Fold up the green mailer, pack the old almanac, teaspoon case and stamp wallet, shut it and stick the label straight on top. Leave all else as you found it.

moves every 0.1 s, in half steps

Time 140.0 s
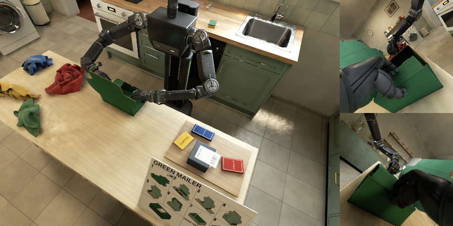C554 R409715457545582466566443451034t513519604i517565605m504566605r490568602l477570592e391688553 L459716429463591516584541464044t512489604i517432605m503432605r490432602l477431592e565688431

R520504490526492535500t500491500i501508500e481466469 L497504507494504487500m501501499
R515506493525492536500i500501500e484468470 L494508509489506474500
R510510496525492536500t500502500i500497500 L491512512485508467500
R508512498525494536500 L492514510482508464500
R509518499525494536500m500501501 L494516509481508462500t500500501m500500501
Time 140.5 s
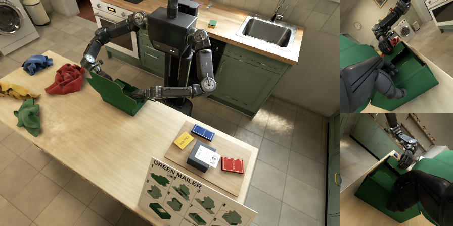C554 R411717456522597486581474447045t513511604i518568606m503568604r490568602l477570592e388682546 L458718430480597510588522458045t512489604i517432605m503433604r490432602l477431592e559683428

R509522499523492537500 L497520507481508465500
R508524498519492531500 L498524504485508472500
R504528500514492522500m500499501e499494472 L501528502490506483500m500500501
R503534501507494512500m500498500 L503532501495504491500
R502536503 L504534502497504495500
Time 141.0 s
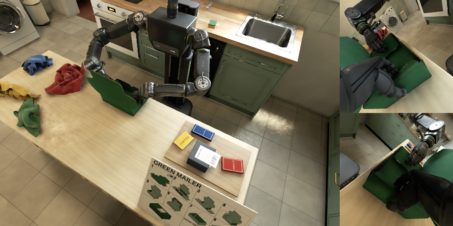C554 R412724456501600499587499450045t513511604i518568606m503569606r490568602l477570592e388680540 L458724430499600500588501452045t512489605i517432605m503431605r490432602l477431592e551680427

R502526503501498502500m500498500 L504524502m500502501
Rm500498500
Ri500498499
Li500501501
Lm501502500
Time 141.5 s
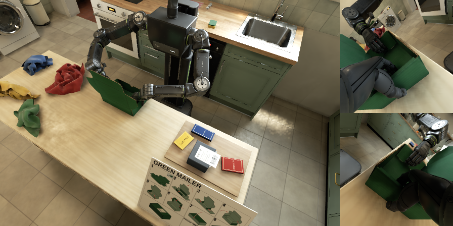C554 R412727457501600500587499451044t513511604i518568605m503568605r490568602l477570592e388681540 L458727431500600500587500451045t512489605i517432606m503432606r490432602l477431592e550681427

Rt500503500i500499500r500497500l500497500 Lt500498499m500502499r500503500l500502500
R498500501t500505500i500500501m500499500r500495500l500495500 L503500498t500496499i500500499r500505500l500504500
Rl500495500 L505500497t500495499i500500499m500501499r500505500l500504500
R497500502t500504500r499500500l500495500 L507500496r500502500l500504500
Rt500504500r500501500l500495500 L508500498t500495500i500503500m500502500
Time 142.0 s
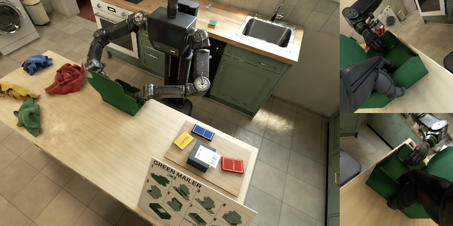C554 R411727457501600500587499451040t513516604i518568606m503568605r490566602l477564592e388681540 L459727430500600500587500451041t513485604i517432605m503432605r490435603l477435592e551681427

R496500505l500495500 L508500498t500494500i500504500m500503500
Rt500503500m500499500l500495500 L508500498t501494500i500505500
R496500505t500503500l500495500 L507500496i500505500m500504499l500501500
R497498502t500503500l501500500 L507500496t500496499i500505500m500505499r500502499l500502500
R495498503t500503500 L509500495t500496499l500503500
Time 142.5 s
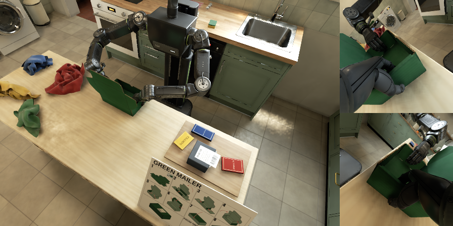C554 R410727457501600500587499451035t513520604i518568606m503568606r490567602l476560592e388681540 L460727429500600500587500451032t513479604i517435605m503435605r490436602l477437592e552681427

Rt500503500 L510498496i500505500m500504500l500503500
R498500504t500503500 L508498498t500498500
R498500504t499503500 L508498498t500497500i500505500m500504500l500502500
R495500503t499503500 L507500496t500495499i500506499m500505499l500502500
Rl499500500 Lt500494499i500507499m500505499r500501500l500502500
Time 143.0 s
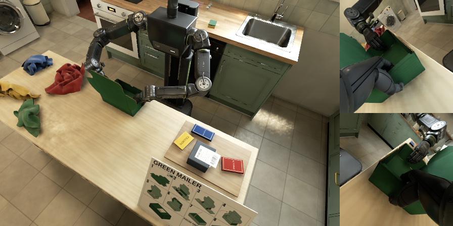C554 R409727458501600500587499451031t512525604i518569606m503569606r490567602l477562592e388681541 L461727428500600500587500451024t513474603i518438606m503437605r490437602l477441592e553681427

Rt500503500 Lt500494499i500508499m500506499l500502500
R503498501t500503500i500500499m500499499l499500500 L503498501t501493498i500509498
Rt500503500l500499500 Lt501492498i500510498m500507499
Rt500503500 Lt501491497m500507498r500501500
Rt500503500m500499500l500499500 Lt501489496i500510498l500501500
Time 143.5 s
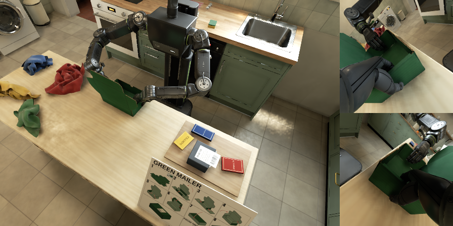C554 R409727458501600500587499451027t513529604i518569605m503569605r490567602l477563592e388681541 L461727428500600500587500451022t513473603i518439605m503439605r490438602l477442592e553681427

Rt500503500m500500501 Lt501487496m500507498r500501500
Rt500503500m500500501 Li499511497r500502500l500502500
Rt500503500i500500501 Lt501485495
R501500502t500500499i500499500m500499499l500502500 Lt501484494i499512497m501508498r500502500
R499500503t501513495i499491500m500494499r500498500 L504500500t502483493
R498500504t503525488i499484498m500491498r500496499l500501500 L506500499t502481493i500513497r500502500l501502500
R498498504t504530483i499481497m500489498r500494499l500499500
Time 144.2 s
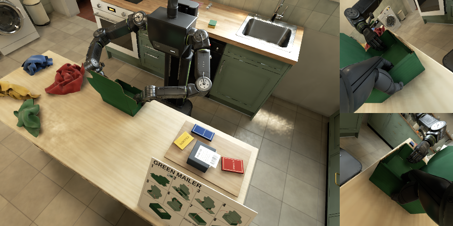C554 R409727458501600500587499451021t513534603i517568605m503568605r490567602l477565592e388681541 L461727428500600500587500451021t513473603i517440605m504439605r490440602l477443592e553681427

R498498504t504527484i500481496m500489497r500494499 L508498498t502480492i500514496m500510497r500503500
R498498504l500498500 L508500498t502479491i500516496l500503499
R498498504501502502500i500480496m501488497r500493499 L508500498t502478491m500511497
Rt504525485 L508500498500500500500t503477490i499517496r500504499
Rt504523487
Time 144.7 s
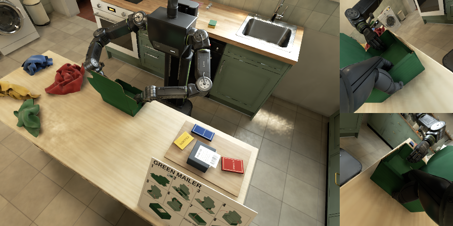C554 R409727458501600500587499451016t513538602i518566605m503566605r490566602l477564592e388681541 L462727428500600500587500450020t513472603i518440605m503440606r490440602l477444592e554681427

Lt503475488i499518494m500512496r500504499
Rt503522487m500491498r500494499l500497500
Lt503473486i500519494m500512496r500504499
hold
L501498502
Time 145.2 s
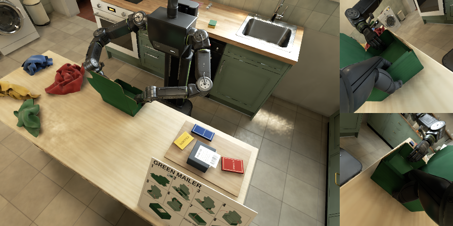C554 R408727458501600500587500451010t513539602i518562604m504562604r489562601l477561592e388681541 L462727427500600500587500450010t513467602i518446604m503445604r490444601l477446591e554681427

Rt504523487r500496500l500501500
R504498500t504524486i499488497l500499500 Lt503477488i499512496m501507498r500502500l500501500
Rm500496499 Li499513496
Rt504524486m500495499r500497500l500498500
Ri500488497l500498500 Lt503476487i499513495r500502500l500501500
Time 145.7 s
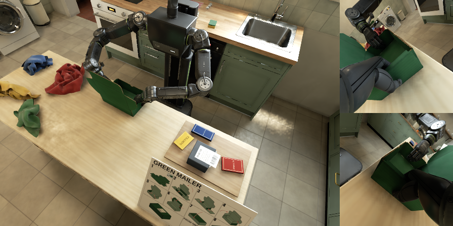C554 R408727458500600500587500450005t513541601i517558604m504559603r489559601l477560592e388681541 L462727427500600500587500451004t513465602i518449604m504448604r490446601l477447591e554681427

Rt503523487i500488497m500495499r500497500
Rt503522488r500496499 Lt503477487
R506500499t502516492i500492498m500497500r500497499l500501500 L499500503t502482492i499509497m500505498
R506502499t502512494i500494499m500499500 L498502501t502486495i499506498m500504499
R506504499t501510496i500496499r501498500 L498504501t501489496i499505498m500503499
R508504498t501507497i500497500m500500499r500499500 L498506501t501491497i499503499r500500501
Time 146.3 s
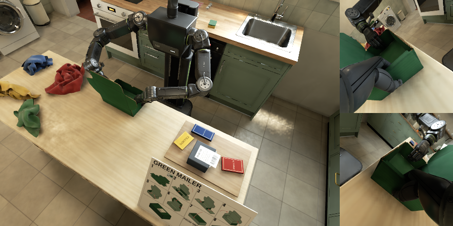C554 R408728458500600500587500450005t513541602i518558605m504559604r489558601l477560592e388681541 L462728427500600500587500450005t514466602i518449605m504449604r490447601l477447591e554681427

R508508498t500506498i500498500m500501500 L497508499t501492497m500502499
R507510496t501506498i500499500l500499500 L499510498501502502500t501493497i500502499
R507508496500500500500 Lt500493498i500501500r500501500
Rt501509496i500498499m500499500 Lm500501500
R506502499 L500504500500500500500l500499500
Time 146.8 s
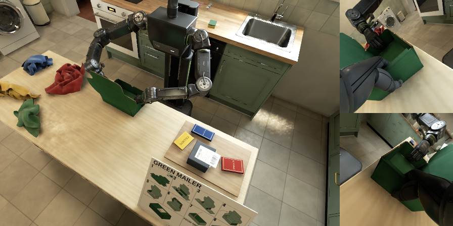C554 R408729458500600500587500450007t513538604i518557605m504559604r489557602l477559592e388682541 L462729427500600500586500450006t514467603i517449605m504449604r490448602l477448591e554682427

Rt500509497 Li500502500m500502500r500501500
Ri500499500 Lt500492497
hold
hold
Rt501508497 Lt499493497
R506498499t500504499i500499500 L501500502t500497499i500501500m500501500
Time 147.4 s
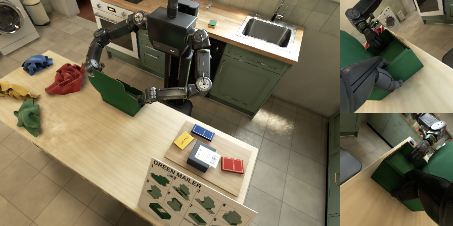C554 R408729458500600500587500450007t512538604i518557604m504558604r489557602l477559592e388682541 L462729427500600500586500450006t514467603i518449605m504449604r490448602l477447591e553682427

R506496499t500499500i500501500 L501498502t500501500i500499500m500499500r500499500
R504492500t500499500m500501500r500501500l500501500 L501494502l500499500
R506478501t500499499i500502500m500502500r500502500l500502500 L502480503t500501500i500498500m500498500r500498500l500498500
R505460504t500499499i500503500m500503500r500504500l500504500 L503462505t500502500i500497500m500497500r500497500l500497500
R506444506t500497499i500504500m500505500r500505500l500505500e490474504 L505446509t500503500i500496500m500496500r500495500l500495500
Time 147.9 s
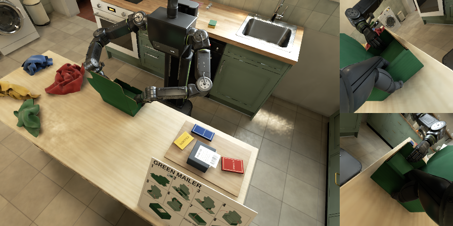C554 R409726458500600500587500450012t512535604i518559605m504560604r489559602l477561592e388680541 L462726427500600500586500450011t514470603i518447605m504447605r490446602l477445591e554680427

R505434509t500483500i500510501m500510501r500510500l500509500e486460504 L505436509t500513500i500490500m500490500r500491500l500490500
R505418509t500480501r500507500l500506500e483448503 L505424509t499518501i500486500m500486500r500490500l500486500
R505406511500502500500t500484501i500505501m500505501r500504500l500503500e482436509 L507412507500498500500t499521501i500483500m500482501r500485500l500484500
R493406530499508498500i500500499m500500501r500499500l500498500e483432529 L517412504500488500500t499520501i500482500m500482501r500485501l500484498
R479416553499516498500i500497500m500497500r500497501l499497500 L526420500500478500500t500519500i500482500m500482500r500482500l500486496
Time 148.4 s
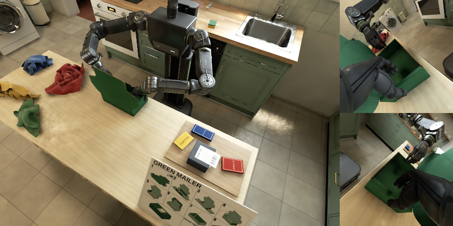C554 R409708460500600500586500449040t512516605i518568605m504569605r489567602l477568592e384668544 L463709428500600500588500452054t513493605i518427605m504426606r490429602l477424591e556673424

R460440581496524498500i500497500m500496500r500496501 L533442496500468500500t500516499i500486499m500486499r500483500l499489495
R449460600495528496500i500496501m500496500r500497500 L537462491502462499500
R440474609494532494500i500497500m500496500 L538480489502458499500
R440476612496532493500 L539486488500458500500i500499500m500499500
R439478610497534495500 L539490488500458500500l500498499
